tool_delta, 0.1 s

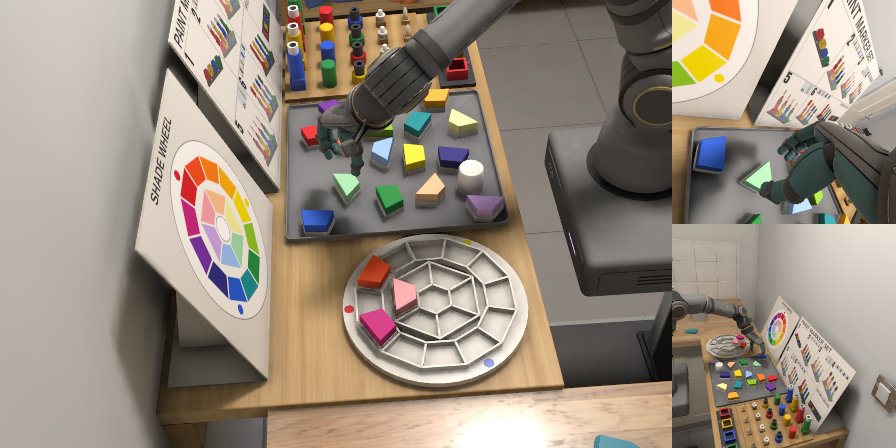R -54 779 829, 0 100 0, -65 0 76, 40, tips 13 13 105, 17 65 106, 3 66 105. Base. Camera 865, -6 74 67, 100 8 0

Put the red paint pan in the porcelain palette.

R473566501500500534501t500500500i500500500m500500500 B500500500
